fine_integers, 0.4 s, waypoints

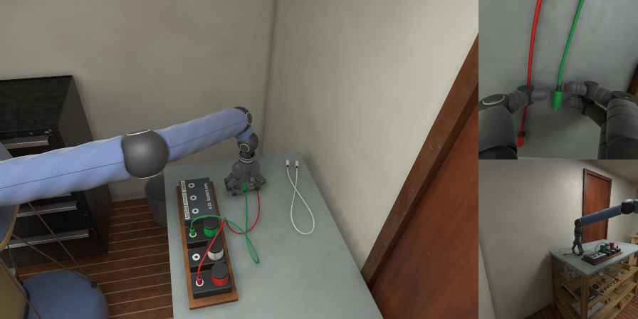R 975 -1 1, 0 2 -100, -100 3 0, 26, tips 0 -26 157, 15 23 159, -15 23 159. Base. Camera 690 -934 1056, 20 71 -67, 97 -24 3
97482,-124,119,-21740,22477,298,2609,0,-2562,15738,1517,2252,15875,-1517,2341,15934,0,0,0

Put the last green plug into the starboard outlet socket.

97514,-167,-335,-21730,22470,299,1118,0,-1822,15467,1517,1578,15710,-1517,1592,15656,0,2,0
